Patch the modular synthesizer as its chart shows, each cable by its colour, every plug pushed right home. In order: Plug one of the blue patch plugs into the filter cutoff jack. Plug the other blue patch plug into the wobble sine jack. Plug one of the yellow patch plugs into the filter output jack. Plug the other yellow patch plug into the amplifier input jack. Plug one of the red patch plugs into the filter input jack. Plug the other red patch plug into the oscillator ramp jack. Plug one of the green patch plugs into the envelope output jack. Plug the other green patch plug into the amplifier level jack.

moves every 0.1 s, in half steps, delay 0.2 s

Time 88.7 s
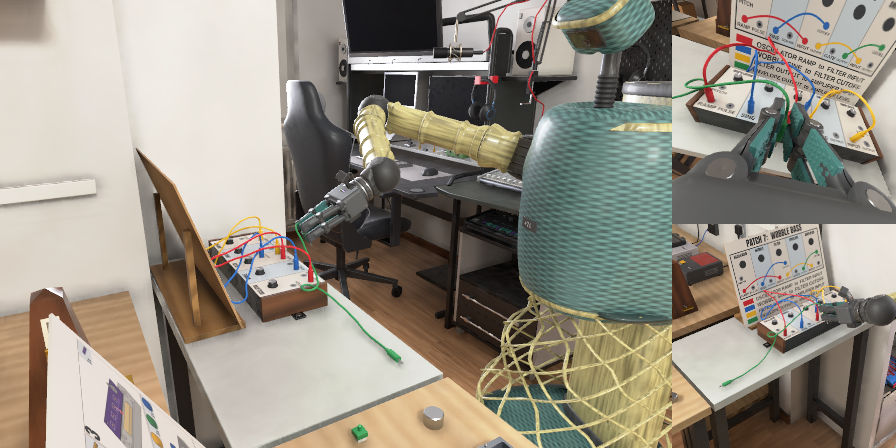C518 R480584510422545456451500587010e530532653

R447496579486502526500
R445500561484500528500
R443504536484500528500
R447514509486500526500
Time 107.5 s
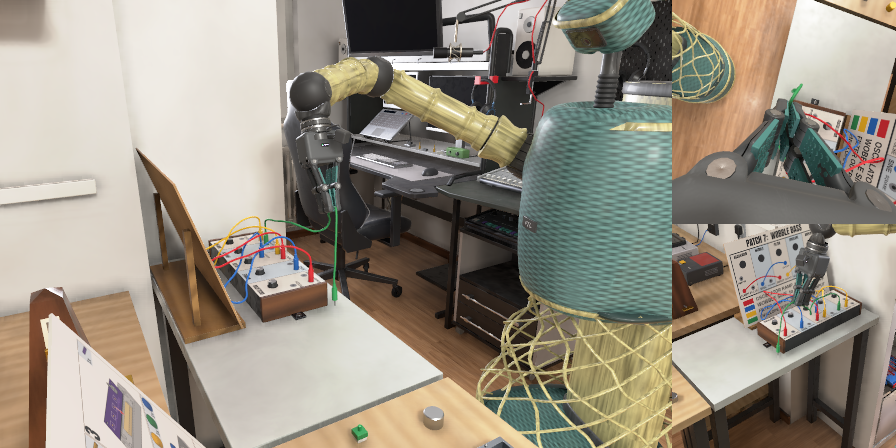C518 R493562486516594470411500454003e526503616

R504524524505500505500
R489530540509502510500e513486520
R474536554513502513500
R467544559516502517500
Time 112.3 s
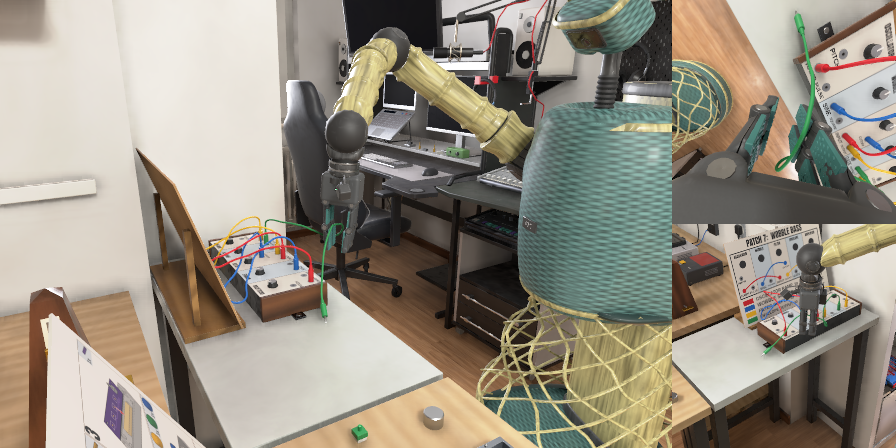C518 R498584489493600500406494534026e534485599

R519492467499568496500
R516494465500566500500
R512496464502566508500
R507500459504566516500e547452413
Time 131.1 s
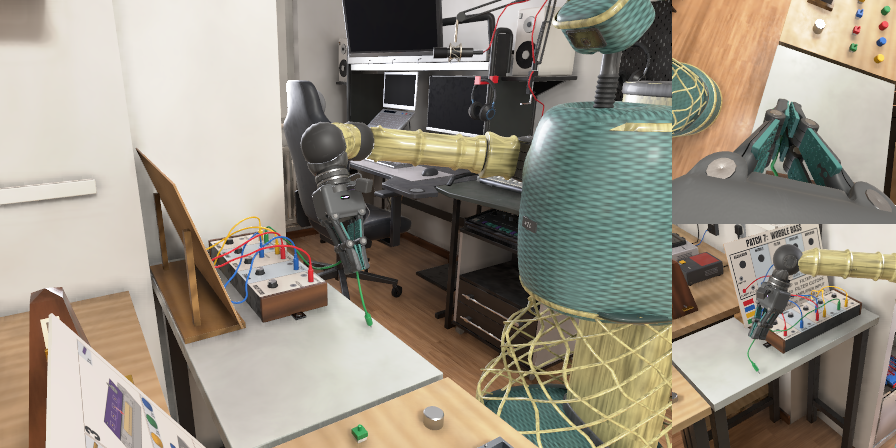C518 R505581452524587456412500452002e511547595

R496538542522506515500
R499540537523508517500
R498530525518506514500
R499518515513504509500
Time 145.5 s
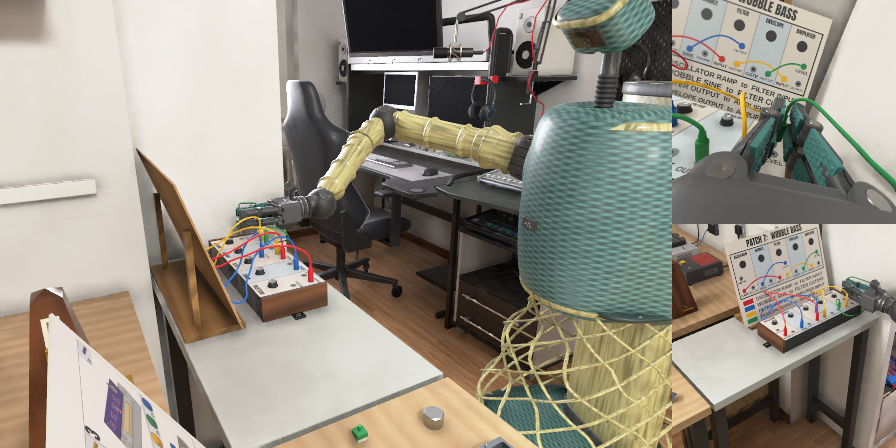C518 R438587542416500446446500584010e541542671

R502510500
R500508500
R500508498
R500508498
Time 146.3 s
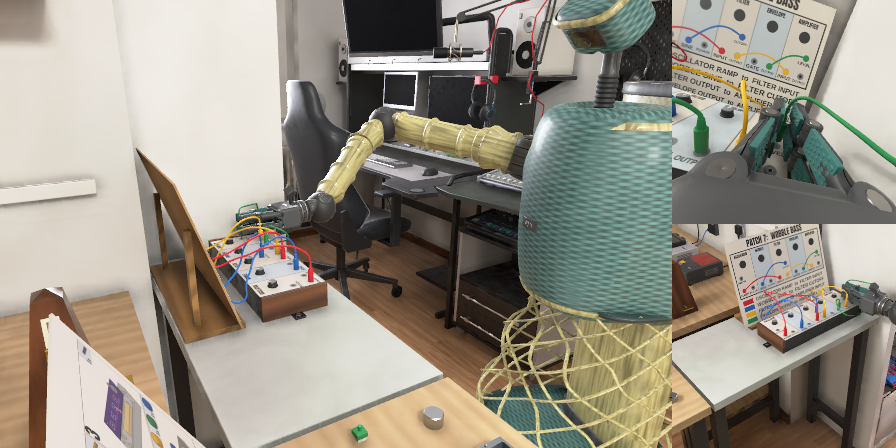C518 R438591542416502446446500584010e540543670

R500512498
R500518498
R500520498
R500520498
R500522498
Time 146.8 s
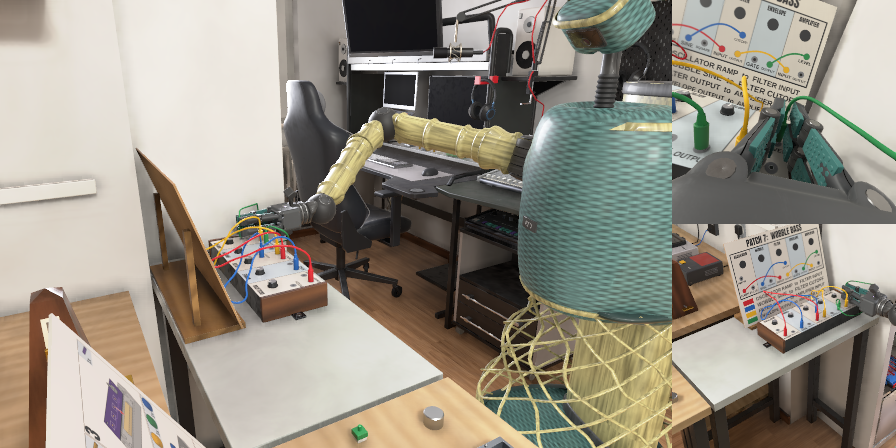C518 R438592542416502446446500584010e540544670

R500522498
R500514498
R500506498
R500500498
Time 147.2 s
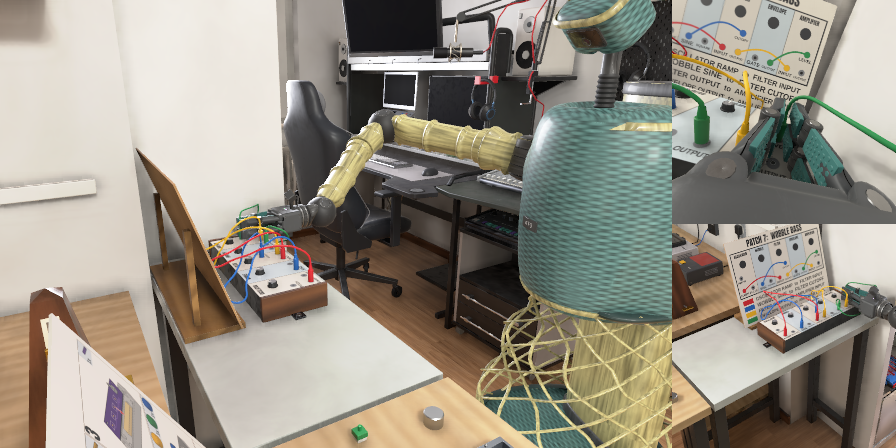C518 R438593542416501446446500584010e540546670

R500498498
hold
hold
R500498498500500500510
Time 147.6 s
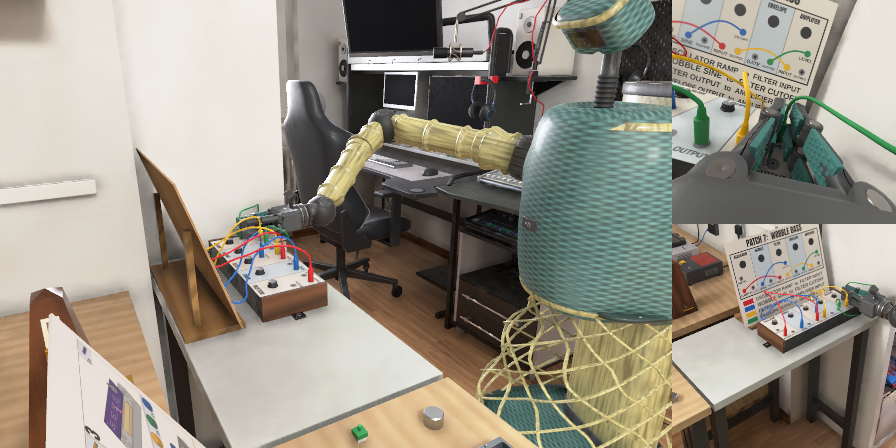C518 R438593542416502446446500584010e540545670

R500500498500500500509
hold
hold
hold
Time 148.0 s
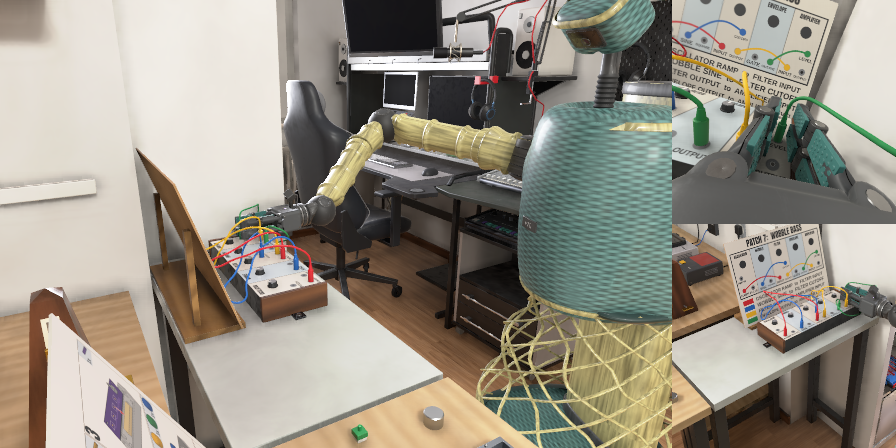C518 R438593542416502446446500584019e540544670

hold
R512496507
R527496516
R543492527
R557492532500498500503
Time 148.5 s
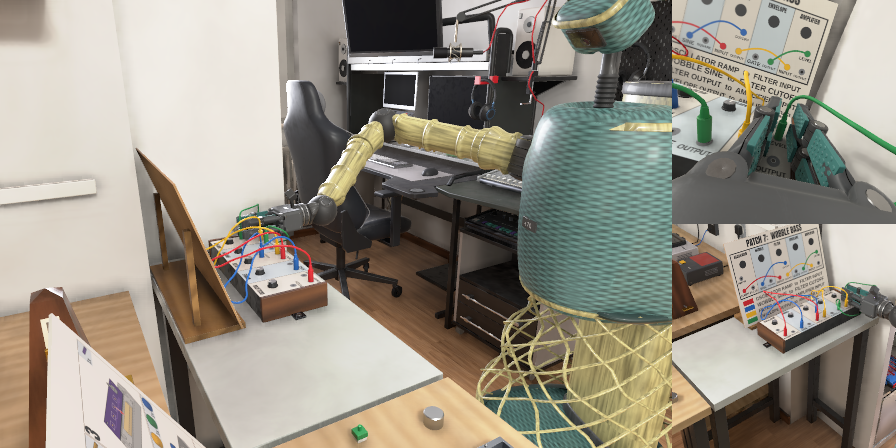C518 R438593543416502446446500584019e541544671

R562490526500494500500
R558490509499488502500
R550492478499478502500
R544494452499470502500
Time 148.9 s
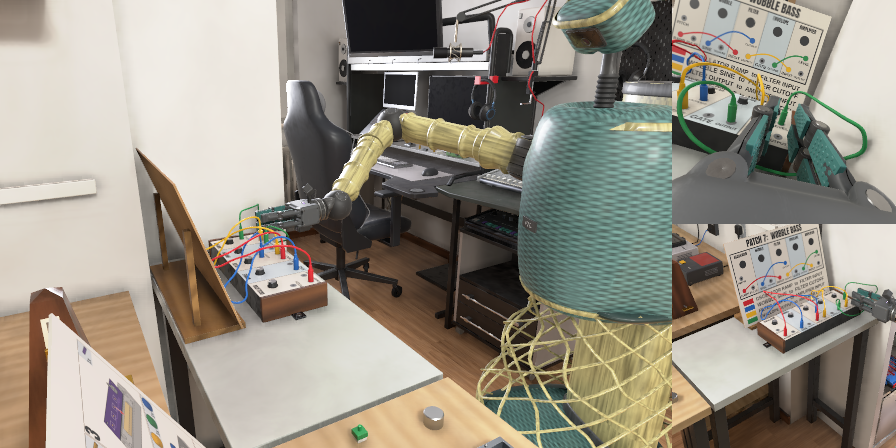C518 R451591549418502443443500582022e549544680

R532496445498470500500
R517500449500476500500
R496508458500486500500
R481510465
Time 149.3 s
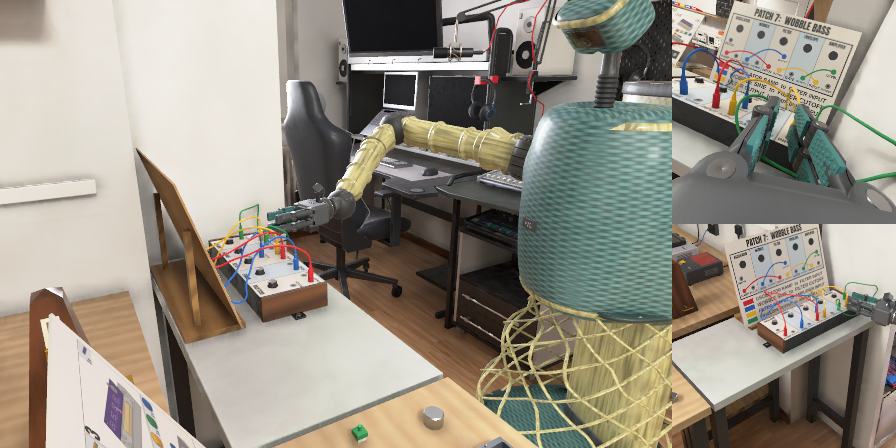C518 R459590542429500430430500571022e551548683

R479508472
R483504479
R488502486e486494485
R494500491
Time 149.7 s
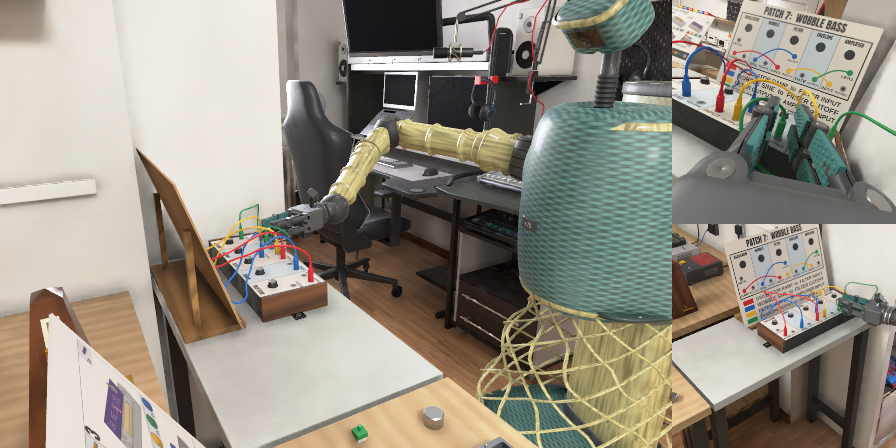C518 R457592534433500426426500567022e546551678

hold
R500498498
hold
hold
hold
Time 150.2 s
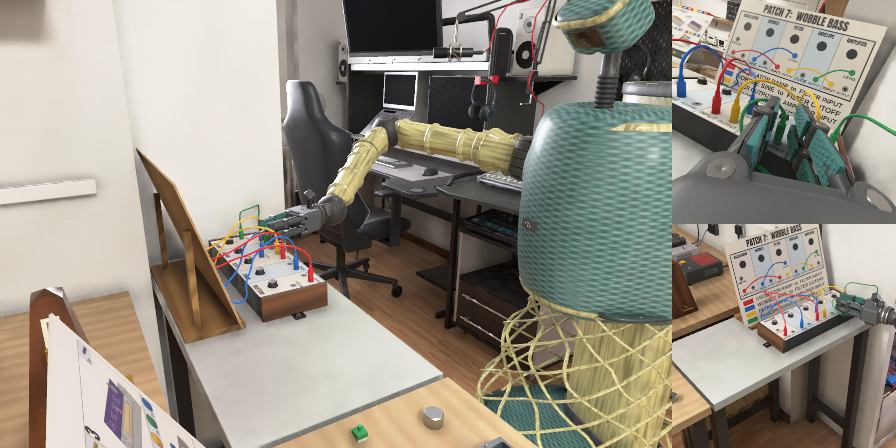C518 R455592532433500426426500567022e544550676

hold
R499500496500500502478
hold
R500500498500500500500
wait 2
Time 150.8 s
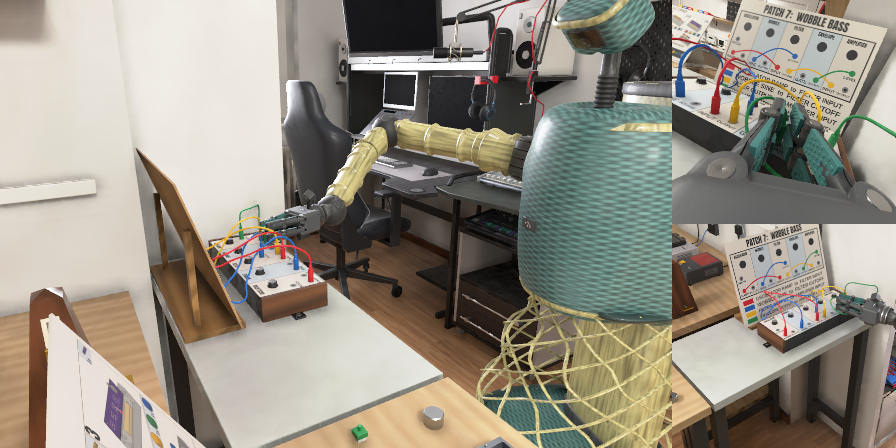C518 R455592532433500426426500567010e544550675

hold
R500504498
R500510498
R500514498
R500520500
hold
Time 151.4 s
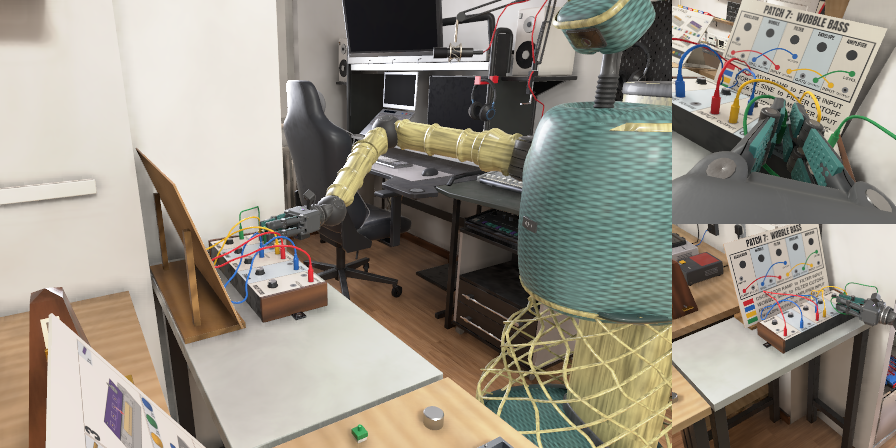C518 R455592532433499426426500567010e544551675

hold
R500506498
R500498498
hold
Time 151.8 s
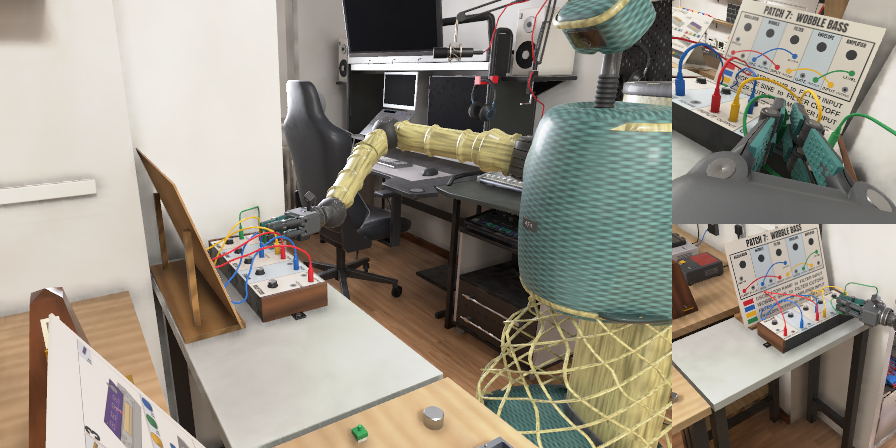C518 R455593532433498426426500567010e544552675

hold
R501498498500500500510
R501498498500500500509
hold
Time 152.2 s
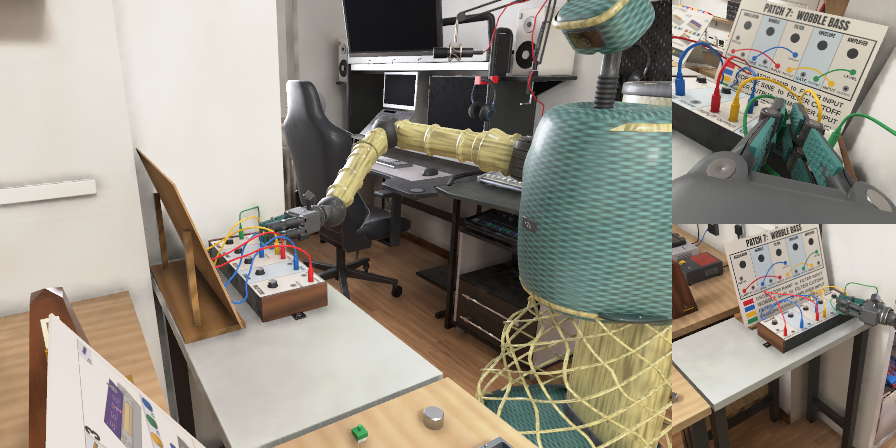C518 R455593532433500426426500567010e544551675

hold
R500498500
R506496507
R516492515500500500531
R533484525
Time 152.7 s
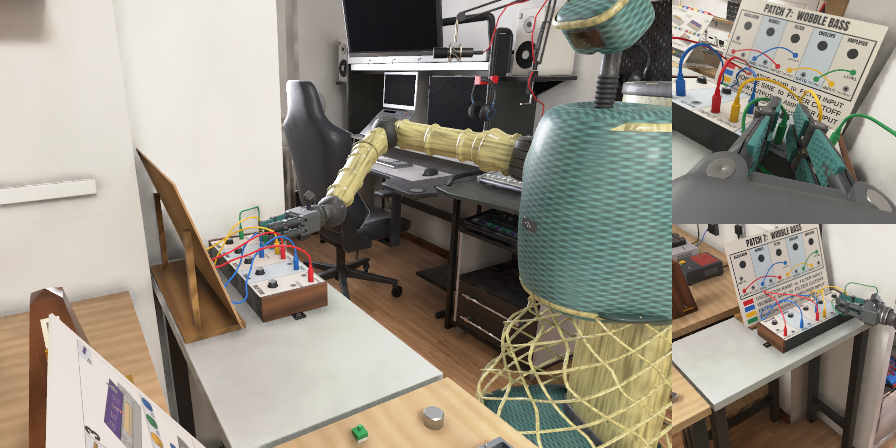C518 R455593532433500426426500567019e544551676

R547474532
R559460531
R563454524
R553460514
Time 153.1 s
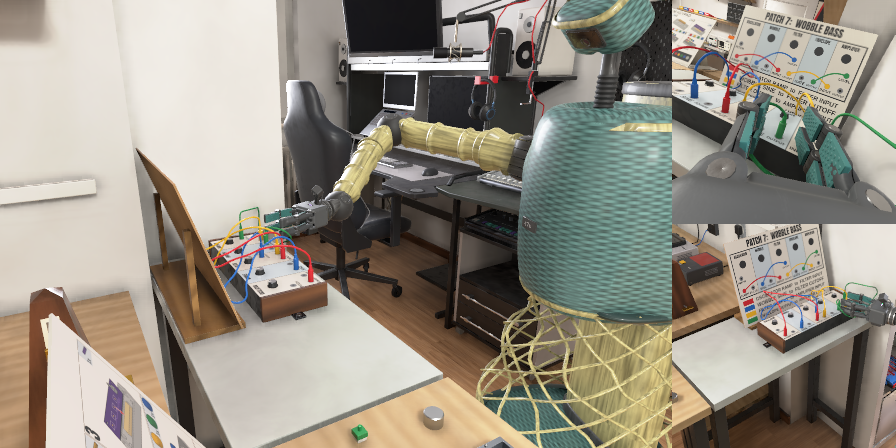C518 R461589537433500426426500567050e550549682

R534472506
R516488500
hold
R500500500
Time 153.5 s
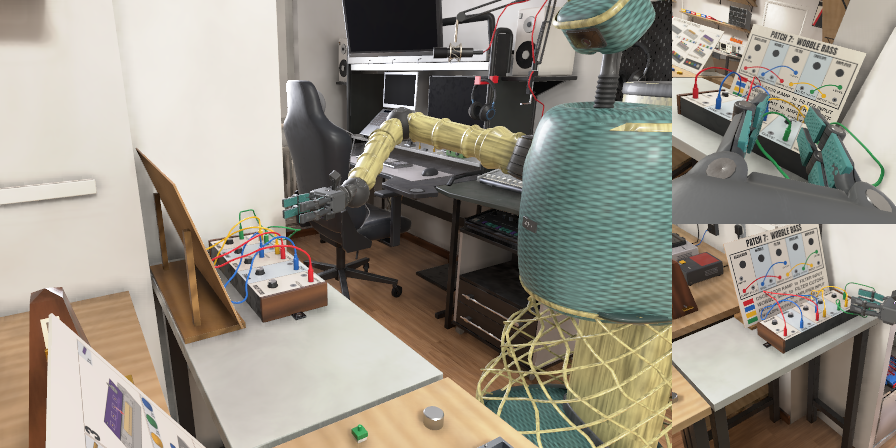C518 R472582541433500426426500567050e558544688

hold
hold
hold
hold
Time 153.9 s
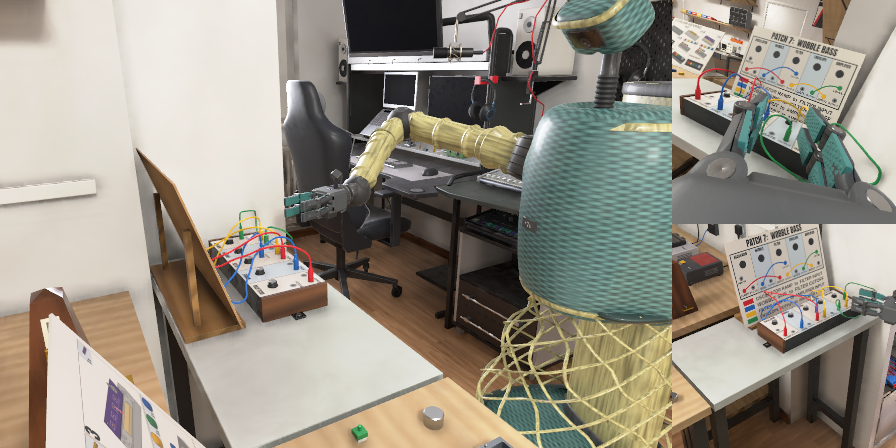C518 R473581541433500426426500567050e559544689

hold
hold
hold
hold
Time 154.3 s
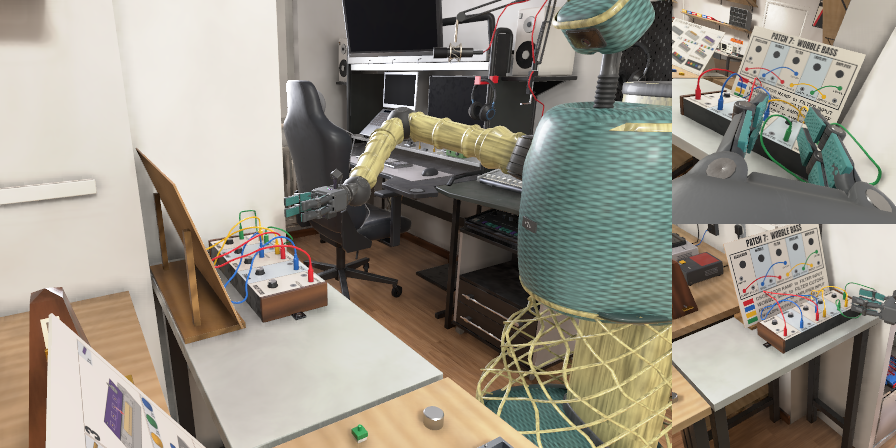C518 R473581541433500426426500567050e559544689

hold
hold
hold
hold
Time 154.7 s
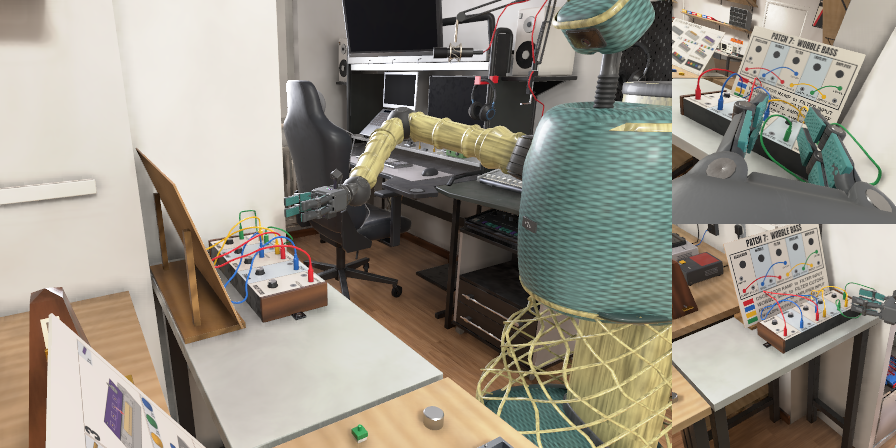C518 R473581541433500426426500567050e558544689

done
